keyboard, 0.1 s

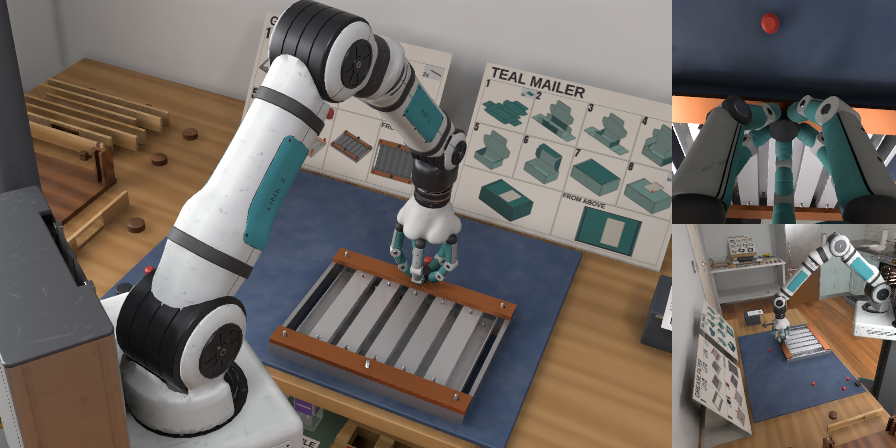R 189 965 1188, 1 100 0, 26 0 -97, 24, tips 0 -19 147, 18 -6 146, 12 16 147, -12 16 146, -19 -6 147. Base. Camera 1833, 2 59 81, 100 -4 0

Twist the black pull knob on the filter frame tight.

> e11 x15
